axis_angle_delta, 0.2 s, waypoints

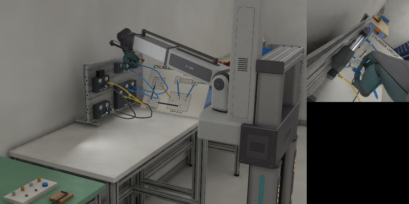R 738 -245 277, 7 17 -98, 1 -99 -17, 0, tips 19 38 104, 20 57 104, 7 32 70, -8 28 64, -17 31 56. Base. Camera -570 1953 809, 44 -85 -27, -89 -46 0

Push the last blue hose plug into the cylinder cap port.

position: -0.2 0.1 0.0; rotation: 0.55 0.39 0.74 0.6; thumb: 0.0 0.7 -0.6; index: 0.1 -0.6 -0.3; middle: 0.0 0.0 -0.1; ring: 0.0 0.0 -0.2; little: 0.0 0.1 0.0
base: 0.0 0.0 0.0
